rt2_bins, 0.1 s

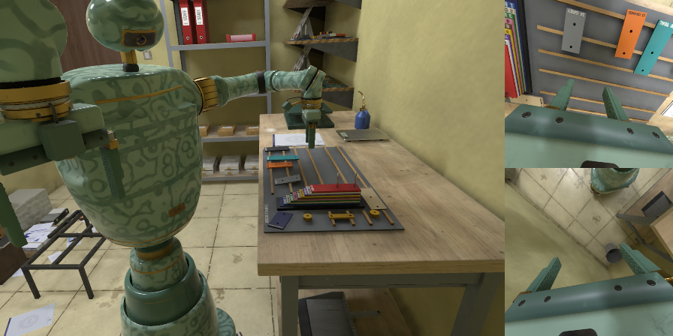R 386 -334 283, 0 0 -100, 0 100 0, 110. L 361 443 135, 0 0 -100, -53 85 0, 54. Base. Camera 753 -461 463, -53 75 -40, 82 56 -5

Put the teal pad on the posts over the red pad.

0 128 128 128 128 128 128 0 112 139 126 128 128 129 130 128 128 128
